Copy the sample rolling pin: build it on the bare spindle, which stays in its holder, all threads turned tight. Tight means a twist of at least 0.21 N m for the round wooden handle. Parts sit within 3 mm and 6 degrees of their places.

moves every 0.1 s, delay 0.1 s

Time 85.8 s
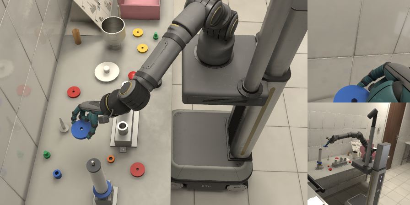C557 R454724370465582455421500562036t513507604i513573605m505537553e537677440

R517471458500479500500
R519489453499480500500
R518504454499482500500
R515513461499486500500
R510514475499490500500
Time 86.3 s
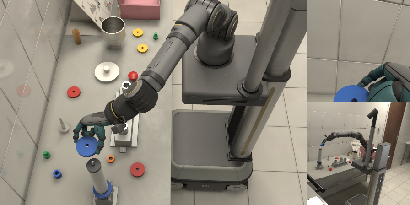C557 R461721353476582448409500542036t513507604i513573605m505537553e536680437

R506509487
R502504496
hold
hold
hold
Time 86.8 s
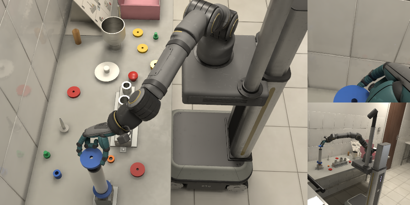C557 R463723349479582446407500537036t513507604i513573605m505537553e536681436

R500500500
R500501500
R500502499
R500503499
R500504499
R500506500
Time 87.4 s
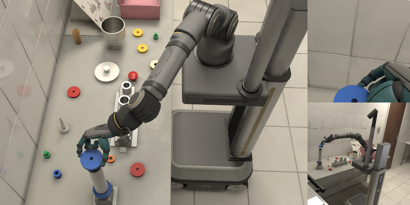C557 R463724349479582446407500537036t513507604i513573605m505537553e536682435

R500508501
R499510501
R499515501
R499519501
R500516501
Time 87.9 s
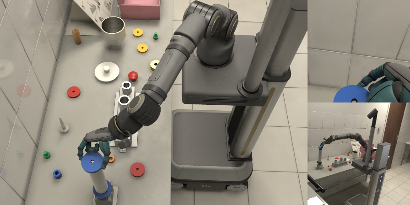C557 R463729348479582446407500537036t513507604i513573605m505537553e536682434

hold
hold
R500501502
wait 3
R499501501t500506500i500494500
Rt499500500i500499500
R499501501500499500500t500499500i500501500
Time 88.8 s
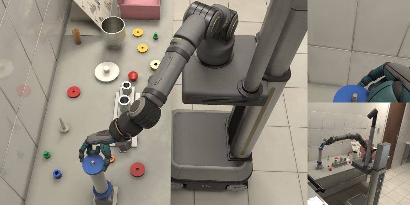C557 R463731349479581446407500537037t514506604i513574605m505537553e536682434

Rt500498500i500502500
Rt500498500i500502500
R500499501500500500500t500497500i500503500
R500498501500501500500t500491500i500508500m500499503
R501497503t499492500i500507500m500499506
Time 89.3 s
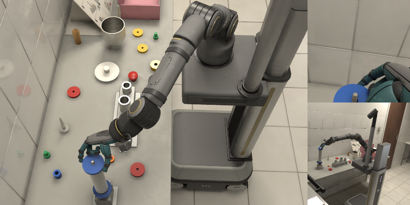C557 R463732349479582446407500537047t514499605i513581605m505537555e536682434

R503494511m500499506
R507490522m500500505
R509486536m500500503e517472526
R509486547m500500502
R504493555502502498500
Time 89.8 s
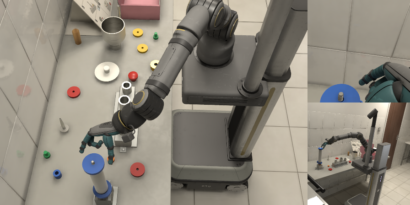C557 R465728357478581446407500537052t513496604i513583605m505536561e540675441

R496501559504504497500m500500501
R488510562506506496500
R483515564506506495500
R481517565506506495500
R480518565506506495500
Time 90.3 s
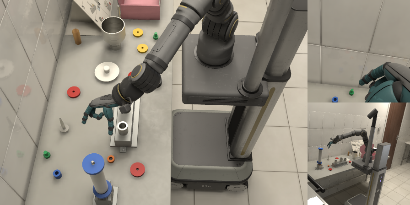C557 R461732385479586453410502544052t513496604i513583605m505536562e543668453

R480519566506506495500
R480519566506506495500
R480518566506506495500
R480518566506506496500
R480518565506506496500
